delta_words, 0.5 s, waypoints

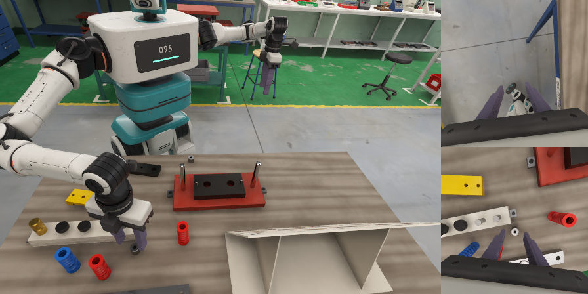R -185 587 286, 0 100 0, 97 0 -24, 50. L 234 466 961, 0 100 0, 10 0 -99, 60. Base. Camera 643, 5 66 75, 100 -7 0

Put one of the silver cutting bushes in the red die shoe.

R right 2 down 28 L right 1 near 1 B500500500
